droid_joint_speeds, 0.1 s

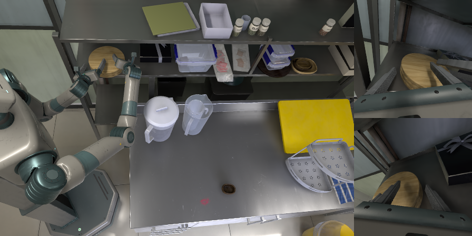R joints 51 -14 -48 67 -121 55 4, 657 359 359, 15 86 -49, 76 -42 -50, 87. L joints 2 15 -17 140 130 98 68, 503 401 361, 61 73 -31, 78 -49 39, 118. Torso joints 922. Camera 249 -605 1523, 35 34 -87, 82 -56 11

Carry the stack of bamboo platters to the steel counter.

[-0.02, -0.06, -0.03, -0.08, -0.02, -0.07, -0.03, 0.32, 0.04, -0.02, 0.04, -0.13, 0.07, -0.04, 0.03, 0.08, 0.000]
